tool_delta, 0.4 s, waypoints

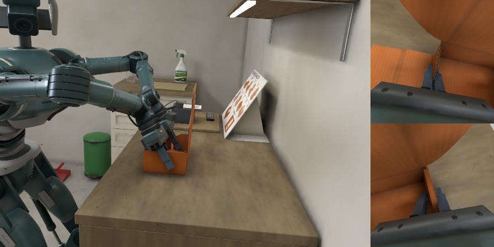R -23 412 949, 53 83 -17, -14 -11 -98, 23. L -4 428 1156, 54 84 -6, -9 -1 -100, 3. Base. Camera 449, 2 28 96, 100 -5 0

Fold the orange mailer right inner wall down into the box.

R500502500498500499491 L497498505501501500497 B500500500
